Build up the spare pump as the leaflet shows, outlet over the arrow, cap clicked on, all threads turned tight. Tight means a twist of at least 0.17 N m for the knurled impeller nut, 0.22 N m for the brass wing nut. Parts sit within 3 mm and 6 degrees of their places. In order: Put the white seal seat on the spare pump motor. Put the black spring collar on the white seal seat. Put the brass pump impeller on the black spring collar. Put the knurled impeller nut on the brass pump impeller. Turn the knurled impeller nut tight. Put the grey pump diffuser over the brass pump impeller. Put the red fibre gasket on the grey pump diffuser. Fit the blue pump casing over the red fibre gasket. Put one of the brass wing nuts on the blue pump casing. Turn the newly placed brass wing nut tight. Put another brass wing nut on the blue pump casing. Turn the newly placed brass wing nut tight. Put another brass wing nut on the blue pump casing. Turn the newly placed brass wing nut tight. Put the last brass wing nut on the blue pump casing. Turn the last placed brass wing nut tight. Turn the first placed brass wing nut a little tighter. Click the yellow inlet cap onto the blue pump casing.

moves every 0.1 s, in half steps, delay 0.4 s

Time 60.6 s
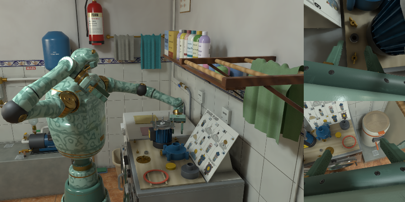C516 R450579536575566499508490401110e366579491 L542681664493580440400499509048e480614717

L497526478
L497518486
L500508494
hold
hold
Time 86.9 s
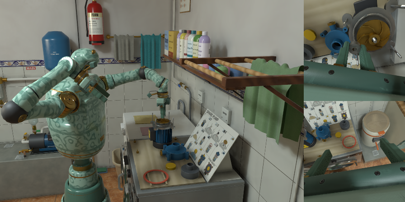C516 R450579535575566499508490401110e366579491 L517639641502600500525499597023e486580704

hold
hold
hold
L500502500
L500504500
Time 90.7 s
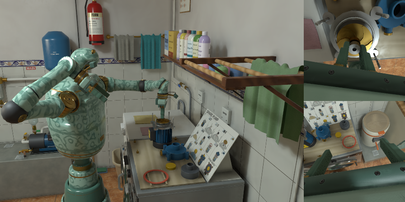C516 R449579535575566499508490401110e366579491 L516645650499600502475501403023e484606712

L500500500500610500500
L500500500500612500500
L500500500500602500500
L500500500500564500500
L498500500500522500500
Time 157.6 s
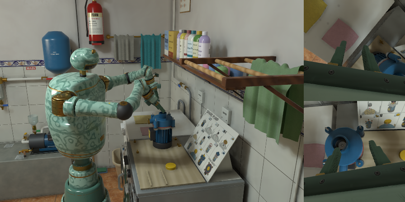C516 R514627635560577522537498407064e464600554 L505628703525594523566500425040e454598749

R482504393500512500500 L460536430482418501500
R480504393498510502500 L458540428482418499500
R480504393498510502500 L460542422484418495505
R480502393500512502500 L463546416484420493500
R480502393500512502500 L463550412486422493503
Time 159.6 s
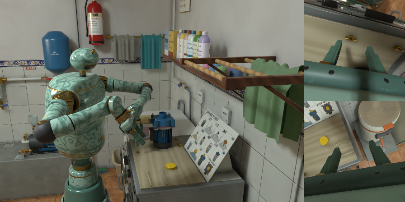C516 R490625520563578499499499400064e394598486 L475679624502600503480497598054e489608691

L500500500500500500500
hold
hold
hold
R500500500
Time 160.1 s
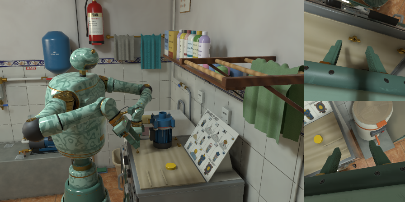C516 R485625513562579498497499400064e386596486 L476680622500600501478499598054e489609691

hold
R500500502
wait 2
L500516500500502500500
L500534502500504500500
L500542502500504500500
L500544502
L500538502
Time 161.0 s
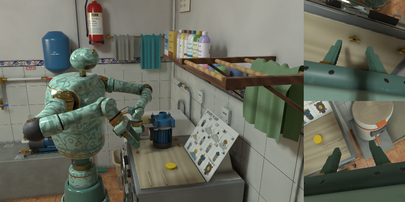C516 R485625513562579497497499400064e386596486 L476681622500600501479499598054e489609691

L500526500
L500512500
hold
hold
L500500500500500500460
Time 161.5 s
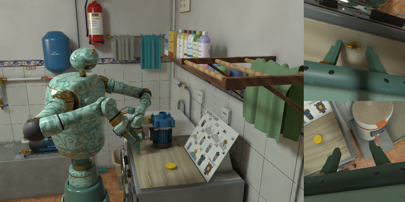C516 R485625513562579497497499400064e386596486 L476692623500600502481498598054e487616691

L500500500500500500460
L498498500500500500460
L498500500500500500490
L500500500500502500490
L500500502500500500490
hold
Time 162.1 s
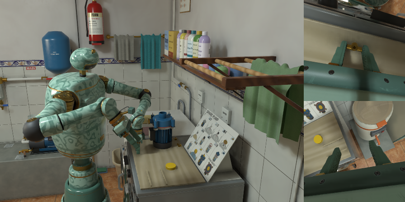C516 R485625513562579497497499400064e386596486 L476693623500600502481498598033e487618691

L500498500500500500500
hold
hold
hold
L502476502
L506450502
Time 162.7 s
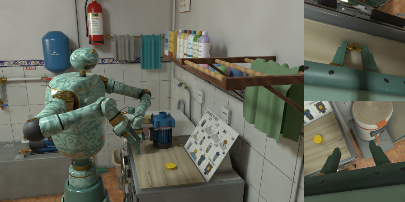C516 R485625513562579497497499400064e386596486 L476693623500600502481498598032e487618691

L516426503500500502500
L526408505e509446515
L534402508500502502500e507440518
L538400508500502502500
L540400506
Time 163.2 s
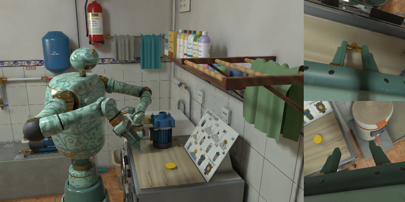C516 R485625513562579497497499400064e386596486 L478686623500600501481499598032e488614692

L542400506
L543402510
L545404515500502500500
L553418525
L556434533e491470522
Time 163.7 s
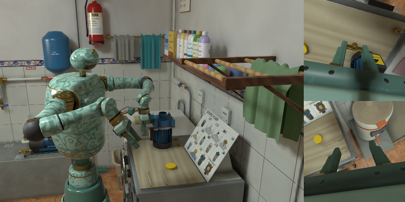C516 R485625513562579497497499400064e386596486 L488659625499600501482499598032e489597696

L548466535502500498500e493492524
L536494530502500496500e497508518
L519504519e497506514
hold
hold
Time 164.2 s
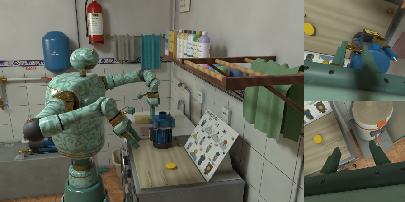C516 R485625513562579498497499400064e386596486 L502637631498600501483499598032e487583701

L498500500
hold
L502502500
L500504498
L500506498
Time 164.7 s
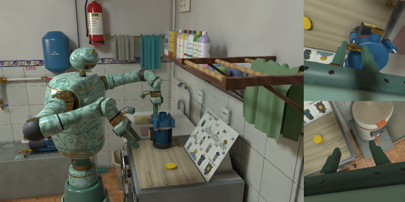C516 R485625513562579498497499400064e386596486 L505637634500600502483498598032e487583704

L500506500
L498508500
L498508500
L498508500
L500508500
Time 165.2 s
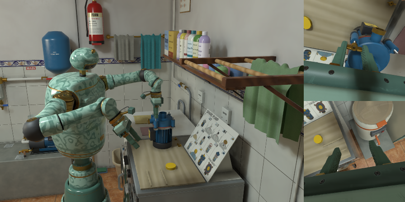C516 R485625513562579497497499400064e386596486 L506638634500600502482498598032e487584703

L500510500
L500510500
L498508500
L498508500
hold
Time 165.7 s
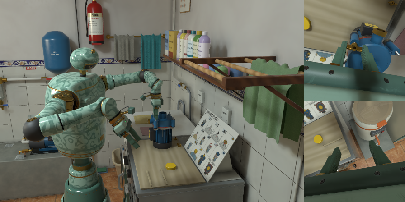C516 R485625513562579497497499400064e386596486 L505641634500600502482498598032e487585703

hold
L498500500500500502519
hold
hold
hold
hold
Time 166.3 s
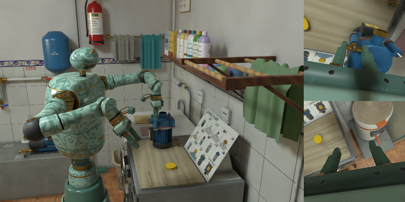C516 R485625514562579497497499400064e386596486 L506643634500600502482498598032e487586703

L500500500
L500498500
L500490500
L504484500498500498500
L532488496
